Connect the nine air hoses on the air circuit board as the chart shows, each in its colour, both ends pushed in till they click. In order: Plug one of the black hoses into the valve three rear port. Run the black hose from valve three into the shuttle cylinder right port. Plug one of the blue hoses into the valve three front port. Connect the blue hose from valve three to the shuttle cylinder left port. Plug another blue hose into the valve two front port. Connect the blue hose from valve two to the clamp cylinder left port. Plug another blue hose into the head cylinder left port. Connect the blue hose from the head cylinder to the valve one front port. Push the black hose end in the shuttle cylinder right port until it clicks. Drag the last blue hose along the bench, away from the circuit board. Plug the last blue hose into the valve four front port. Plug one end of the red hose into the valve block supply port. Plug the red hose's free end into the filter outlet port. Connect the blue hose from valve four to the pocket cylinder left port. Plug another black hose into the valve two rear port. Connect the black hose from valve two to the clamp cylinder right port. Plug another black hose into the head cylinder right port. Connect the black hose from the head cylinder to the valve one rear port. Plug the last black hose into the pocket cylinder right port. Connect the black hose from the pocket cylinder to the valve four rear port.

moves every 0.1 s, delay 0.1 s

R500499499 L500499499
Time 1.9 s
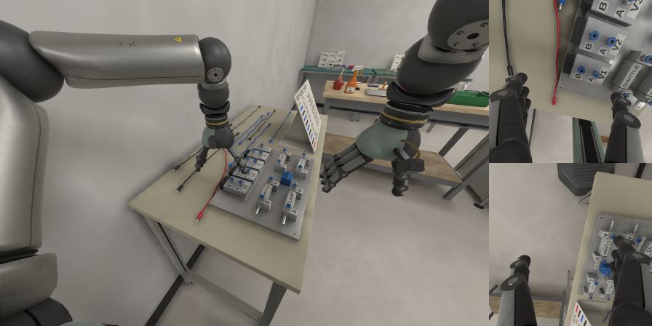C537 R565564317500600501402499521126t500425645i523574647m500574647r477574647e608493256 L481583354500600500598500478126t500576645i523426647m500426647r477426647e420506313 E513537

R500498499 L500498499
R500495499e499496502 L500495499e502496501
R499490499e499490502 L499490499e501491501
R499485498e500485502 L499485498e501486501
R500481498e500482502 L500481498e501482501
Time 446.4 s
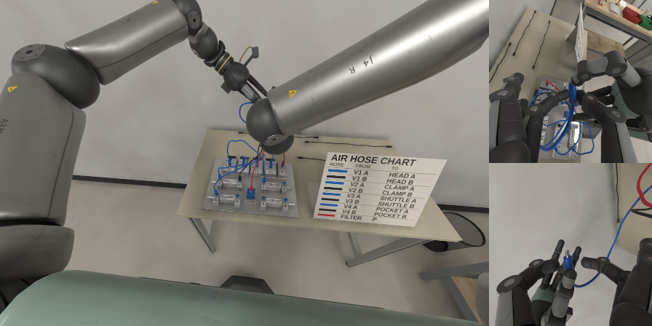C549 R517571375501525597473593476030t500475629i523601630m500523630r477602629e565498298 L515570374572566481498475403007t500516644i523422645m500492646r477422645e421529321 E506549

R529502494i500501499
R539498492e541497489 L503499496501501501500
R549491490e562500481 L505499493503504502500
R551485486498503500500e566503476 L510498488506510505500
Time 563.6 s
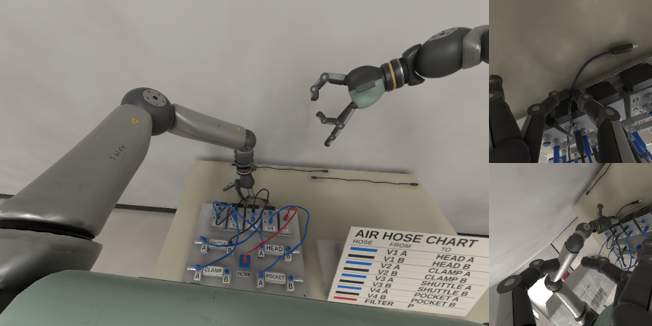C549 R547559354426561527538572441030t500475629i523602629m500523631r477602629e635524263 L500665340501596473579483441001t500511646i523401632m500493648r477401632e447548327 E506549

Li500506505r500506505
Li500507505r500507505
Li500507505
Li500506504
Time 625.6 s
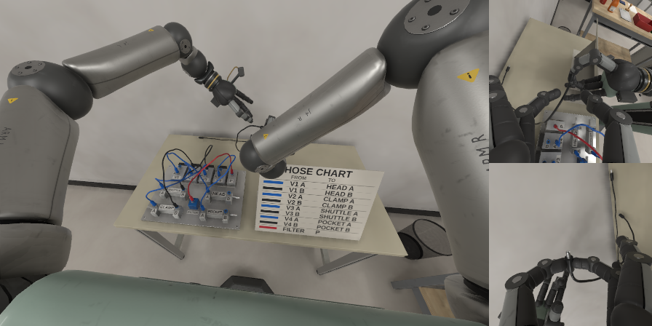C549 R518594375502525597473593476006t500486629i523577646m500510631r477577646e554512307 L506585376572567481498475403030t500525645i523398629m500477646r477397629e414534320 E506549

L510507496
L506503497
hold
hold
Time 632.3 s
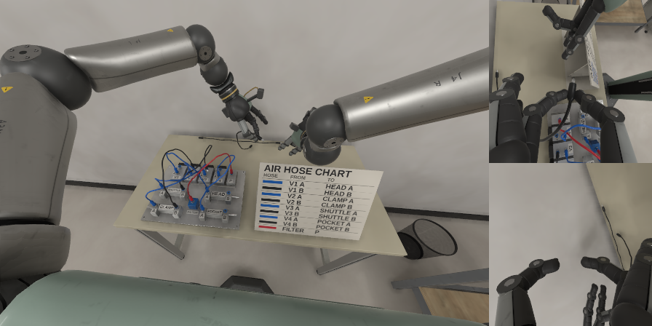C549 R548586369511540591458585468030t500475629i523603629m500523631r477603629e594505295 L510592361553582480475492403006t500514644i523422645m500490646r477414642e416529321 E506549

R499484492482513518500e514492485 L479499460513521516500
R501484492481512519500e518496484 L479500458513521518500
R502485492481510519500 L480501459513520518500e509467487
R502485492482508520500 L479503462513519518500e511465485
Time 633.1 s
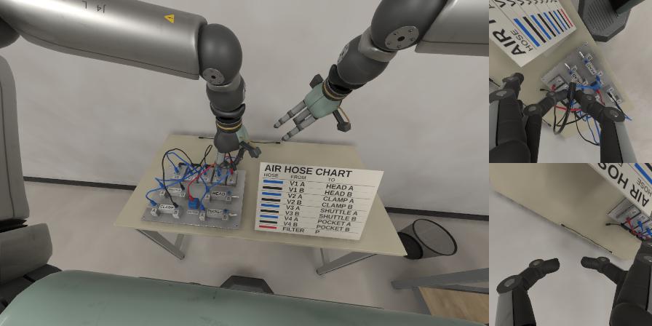C549 R548572362492586550413518455030t500475629i523603629m500523631r477603629e611503282 L490596331497600509423503436006t500514644i523422645m500490646r477414642e422502309 E506549

R502485491488500525500e528526489 L484516480519514514500e532485495
R502485491490499526500 L485520483518513512500e540487494
R502485490492497527500 L487528488514511510500e544492497
R502485490494496527500 L488536491509507507500e542508507
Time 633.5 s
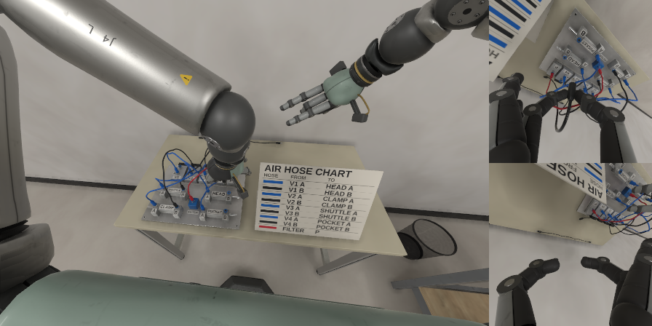C549 R549566359459584535414477455030t500475629i523603629m500523631r477603629e623513276 L483605324483591537411502454006t500514644i523422645m500490646r477414642e435493305 E506549

R501486490497495525500 L491545496504503503500e533525519
R500487492499495522500 L492551502501501501500e524538526
R498491494500496516500 L495548511e512544528
R498494496501498510500 L499543518
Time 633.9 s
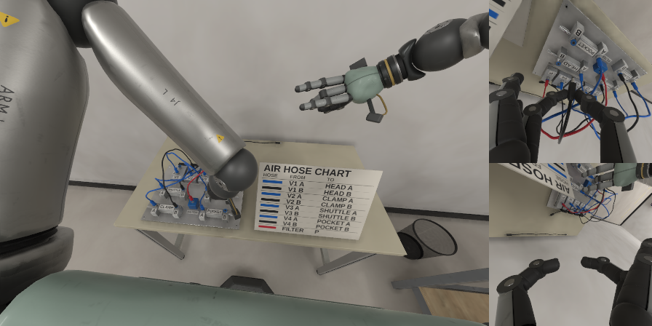C549 R549560355431567528430448451030t500475629i523603629m500523631r477603629e633525268 L479624324480588542409499458006t500514644i523422645m500490646r477414642e450502312 E506549

R498496497501499505500 L504536526
L508529531
L508524529
L506520524e494529511
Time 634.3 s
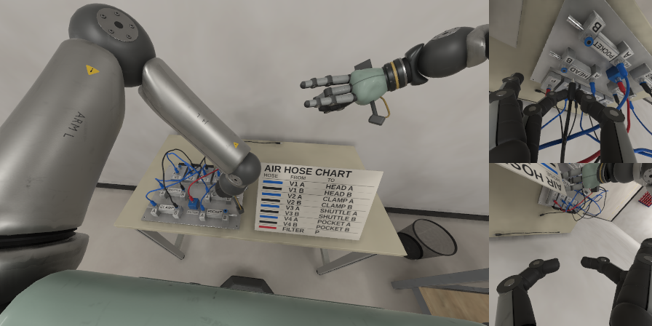C549 R549559354426562528434444450030t500475629i523603629m500523631r477603629e636529265 L482640336480588542409500458006t500514644i523422645m500490646r477414642e452518320 E506549

L503515516e493525509
L501509507e497513504
L500503502e500505501
Le499503501
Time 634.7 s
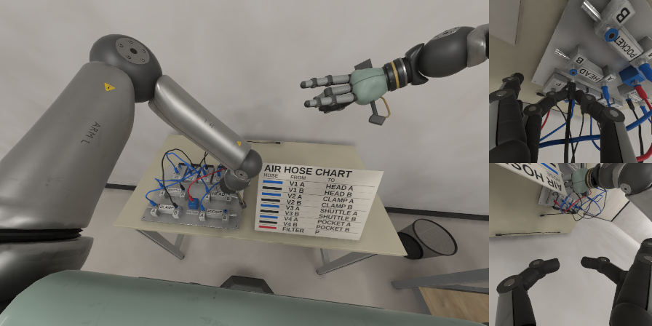C549 R549559354426562527434444450030t500475629i523603629m500523631r477603629e636529264 L484645342481588542409500458006t500514644i523422645m500490646r477414642e451526323 E506549

hold
hold
R498500499
hold
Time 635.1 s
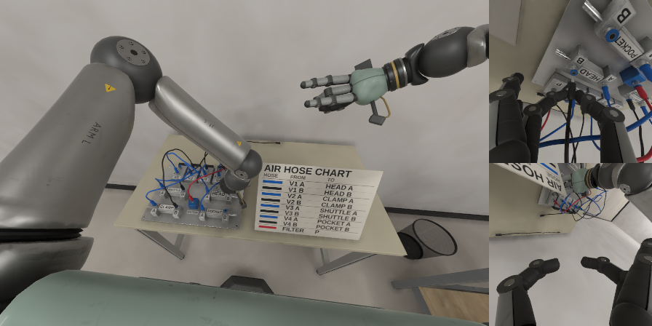C549 R549559354426562528434444450030t500475629i523603629m500523631r477603629e636529265 L484645342481588543409500458006t500514644i523422645m500490646r477414642e450527324 E506549

R497499499 L498499500
R496499499 L496499500
hold
R497500499
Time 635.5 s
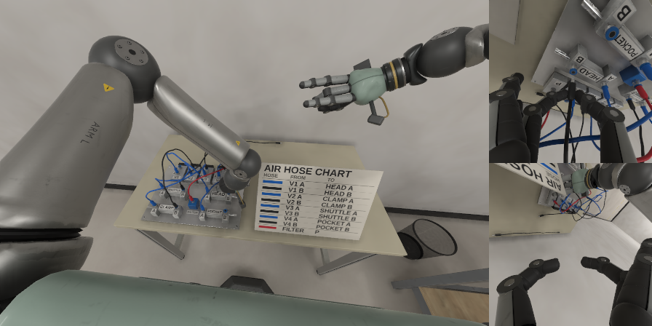C549 R549559354426562527434444450030t500475629i523603629m500523631r477603629e636529265 L484645342481588543409500458006t500514644i523422645m500490646r477414642e449527323 E506549

hold
R499499499
hold
hold
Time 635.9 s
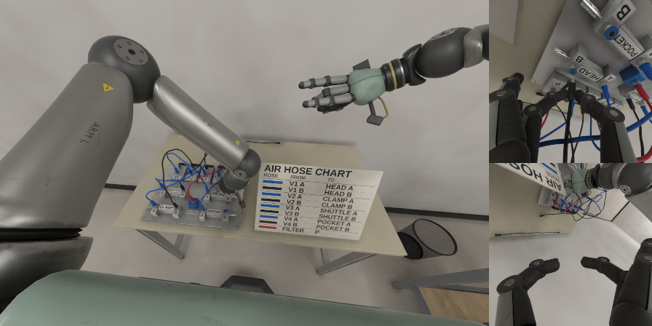C549 R548559354426562527434444450030t500475629i523603629m500523631r477603629e636529265 L483645342481588543409500458006t500514644i523422645m500490646r477414642e449527323 E506549

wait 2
L498502498502500499500
L498505498503500498500
L498507498503500497500
L498506499503500497500e492512504
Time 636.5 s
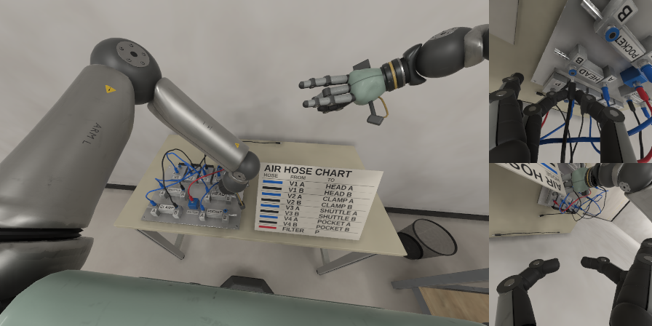C549 R548559354426562527434444450030t500475629i523603629m500523631r477603629e636529265 L483647342482588545409502459006t500514644i523422645m500490646r477414642e450528324 E506549

L498504499502500498500e493510503
L498501499501500499500
L499499499
hold
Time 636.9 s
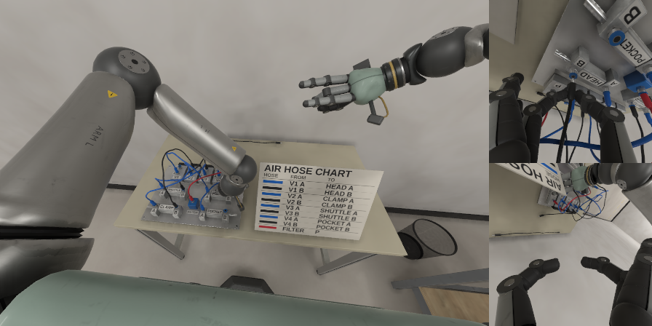C549 R548559354426562527434444450030t500475629i523603629m500523631r477603629e636529265 L483648342484587547409506458006t500514644i523422645m500490646r477414642e448530325 E506549

hold
hold
hold
hold
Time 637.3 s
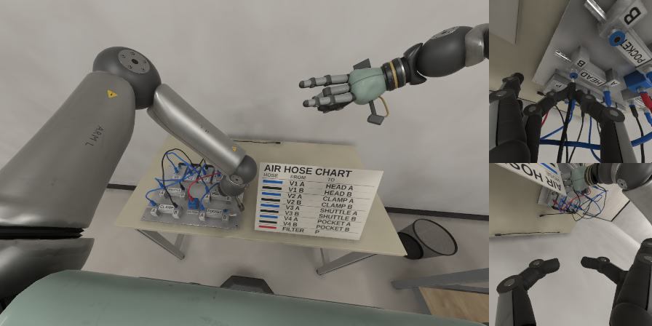C549 R548559354426562528434444450030t500475629i523603629m500523631r477603629e636529265 L483648342485587547409506459006t500514644i523422645m500490646r477414642e448530325 E506549

L498501499
L498503499
L499504499
L499504499
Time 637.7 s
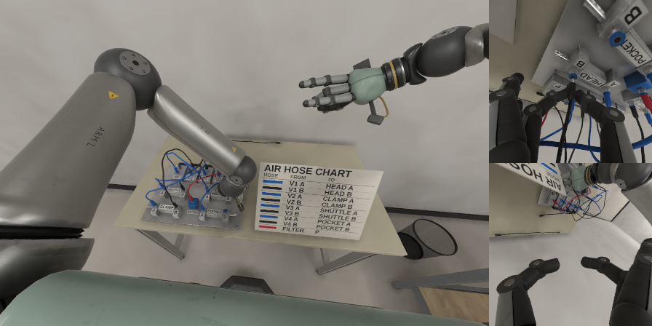C549 R548559354426562527434444450030t500475629i523603629m500523631r477603629e636529265 L483649342484587547409506459006t500514644i523422645m500490646r477414642e448531325 E506549

L499504499
L499503499
hold
Lt500490496i500501500m500516493
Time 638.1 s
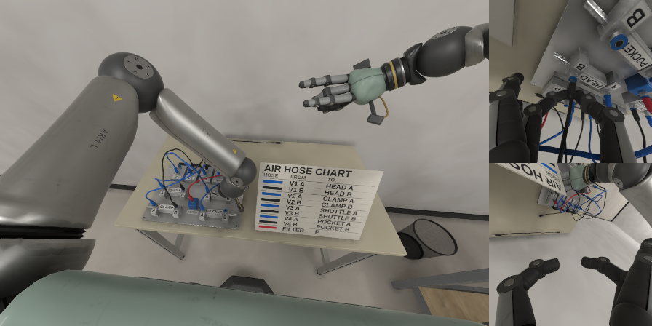C549 R548559354426562527434444450030t500475629i523603629m500523631r477603629e636529265 L483651342484587547409506459005t500514644i523422645m500491645r477414642e448532325 E506549

Lt500494498m500510496
hold
hold
hold
Lt500492497i500499500m500513495r500499499
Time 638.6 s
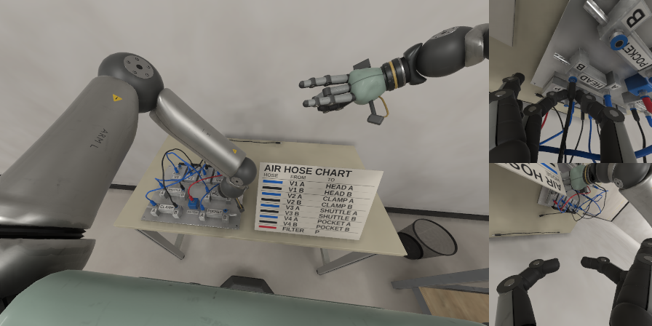C549 R548559354426562527434444450030t500475629i523603629m500523631r477603629e636529265 L483651342485587547409506459006t500514644i523423645m500490646r477414642e448532325 E506549

Lt500489495m500517492
L498503499r500500499
L498505499r500502501e494512503
L499507499t500488495m500519491r500504502e492517504
L498510499t500485494m500523488r500506503e495516503
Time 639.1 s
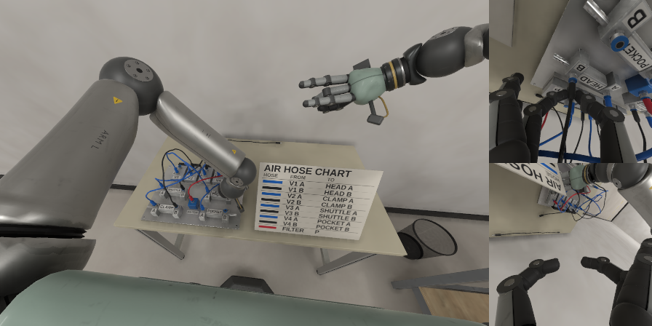C549 R548559354426561528434444450030t500475629i523603629m500523631r477603629e635529266 L483652343485587547409506459005t500513644i523422645m500491646r477415642e447534326 E506549

L498510499t500483492m500527485r500504502
L499508497t500482491m500529483r500503502
L500503495t500481490m500530481r500503501
L501499494t500480489m500530479r500502501
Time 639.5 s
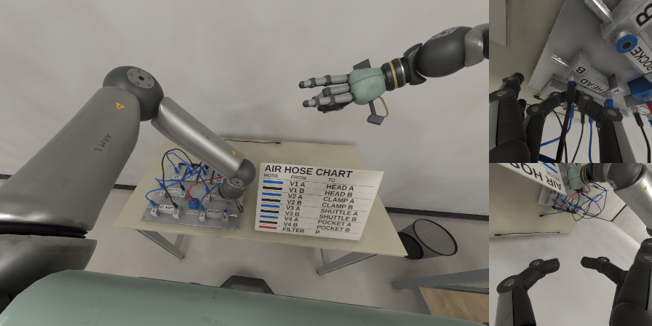C549 R549559354426562527434444450030t500475629i523603629m500523631r477603629e636529265 L483654343484587548409507458000t500509642i523422645m500497643r477419644e446538326 E506549

L501496494i500501500r500501500
L501495494t500506503i500476484m500497503r500476484
L501496495m500499503
hold
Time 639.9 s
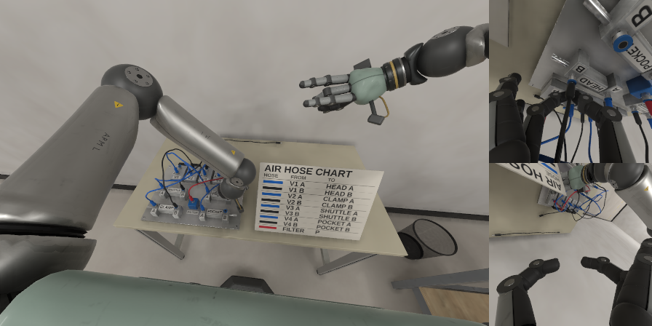C549 R549559354426562527434444450030t500475629i523603629m500523631r477603629e636529265 L483653343484587547409506458000t500510643i523412640m500496645r477411639e446537326 E506549

Lm500503501
Lm500504500
Lt500496498m500506497
Lt500485493i500502502m500520488r500504504
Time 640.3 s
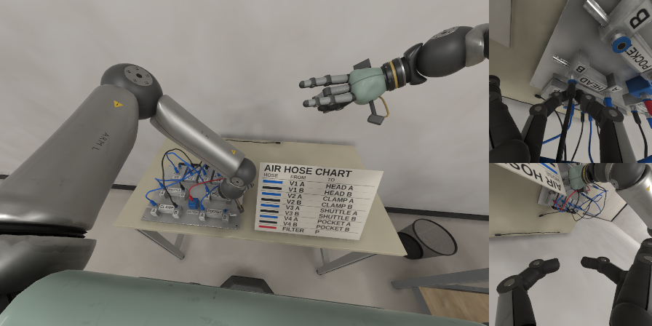C549 R548559354426562527434444450030t500475629i523603629m500523631r477603629e636529265 L483652343485587547409506459000t500514645i523398629m500497647r477398629e446537326 E506549

Lt500478490i500504503m500528481r500506505
Lt500485493i500503503m500519487r500505504
Lt500500499i500499500m500499497r500500499
L499499499t500512501i500497498m500482501r500495496
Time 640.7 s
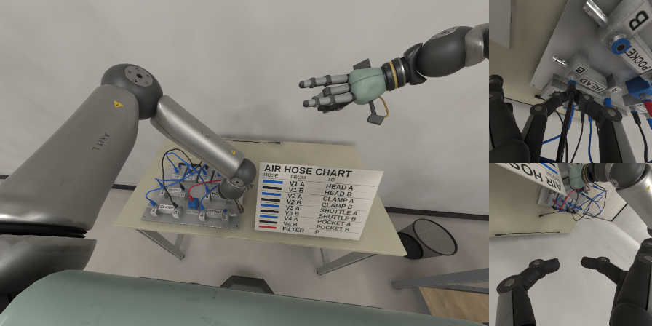C549 R548559354426562527434444450030t500475629i523603629m500523631r477603629e636529265 L483653342485587547409506459000t500510644i523401632m500499645r477403634e446537326 E506549

Lt500514501i500497498m500479502
hold
hold
hold
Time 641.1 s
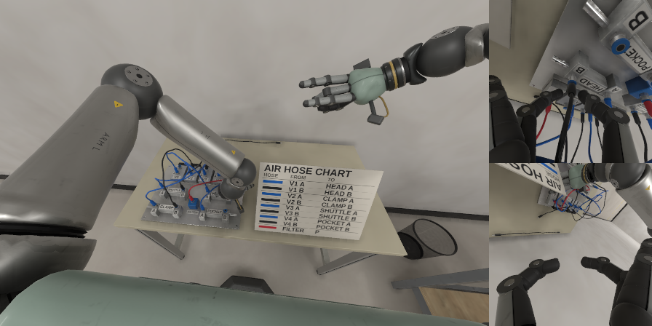C549 R548559354426562527434444450030t500475629i523603629m500523631r477603629e636529265 L483653342485587547409506459025t500522645i523398630m500479647r477397629e446537326 E506549

hold
hold
hold
L499498498i500498498
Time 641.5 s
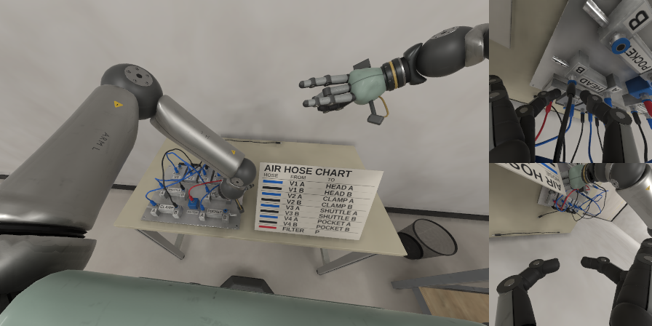C549 R548559354426562527434444450030t500475629i523603629m500523631r477603629e636529265 L483653342485587547409506459029t500524645i523399630m500477647r477398629e446537326 E506549

L500497496
L501496495
L502496494
L501496495
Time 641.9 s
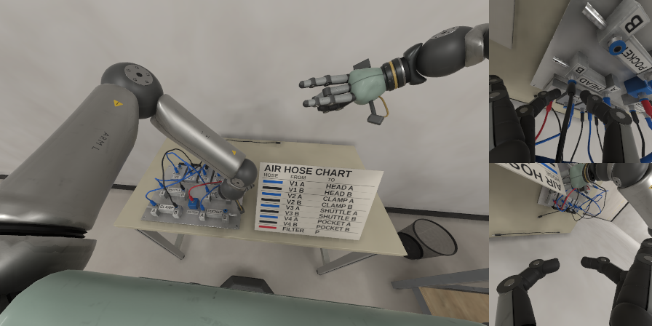C549 R548559354426562527434444450030t500475629i523603629m500523631r477603629e636529265 L483652341485587547409507459029t500524645i523399631m500477647r477398629e446537326 E506549

L500497496
hold
hold
hold
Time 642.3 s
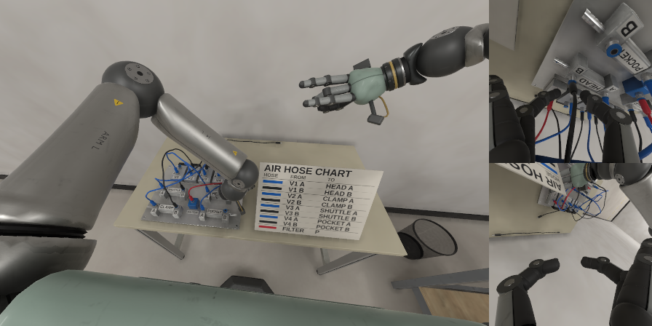C549 R548559354426562527434444450030t500475629i523603629m500523631r477603629e636529265 L484651340485587547409506459029t500524645i523399631m500477647r477398629e447536326 E506549

hold
hold
hold
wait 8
L499500497
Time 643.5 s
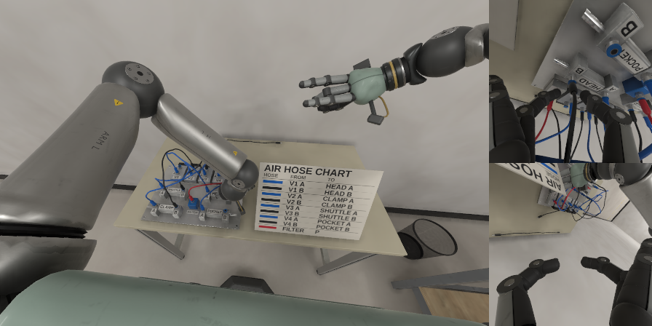C549 R548559354426562527434444450030t500475629i523603629m500523631r477603629e636529265 L484651340485587547409506459029t500524645i523399631m500477647r477398629e447536326 E506549

L500501495
L500502493
L500503494
L499502496
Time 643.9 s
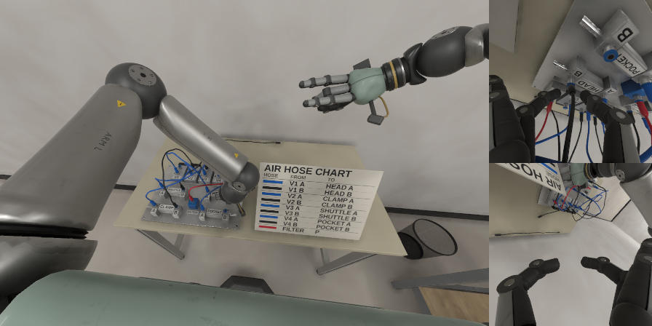C549 R548559354426562527434444450030t500475629i523603629m500523631r477603629e636529265 L484652338485587547409506459029t500524645i523399631m500477647r477398629e448537326 E506549

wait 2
Lt500499500i500498498m500502500
Lt500496500m500505500
hold
Lt500496500i500498498m500505500
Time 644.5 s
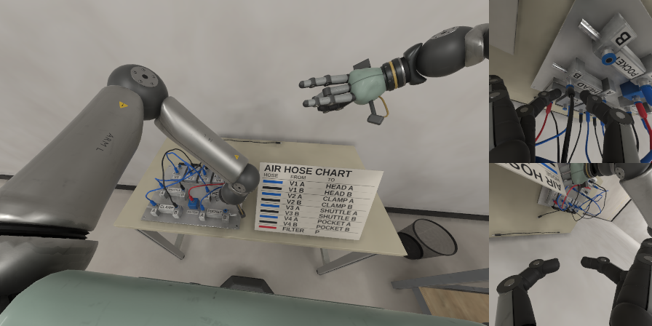C549 R548559354426562527434444450030t500475629i523603629m500523631r477603629e636529265 L484652338485587547409506459027t500524645i523399631m500479647r477398629e448537326 E506549

L499499499t500496500m500505500
Lt500496500m500505500
Lt500496500m500505500
Lt500496500m500505500
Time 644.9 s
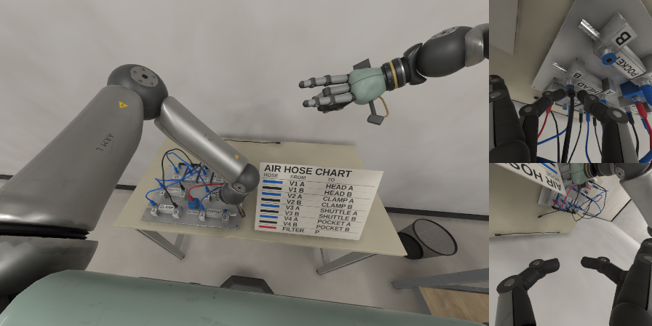C549 R548559354426562527434444450030t500475629i523603629m500523631r477603629e636529265 L484652338485587547409506459017t500519645i523400631m500485647r477398629e448537326 E506549

Lt500496500m500505500
Lt500496501m500506500
Lt500497499i500498498m500506498
Lt500491496i500501500m500515493r500503502
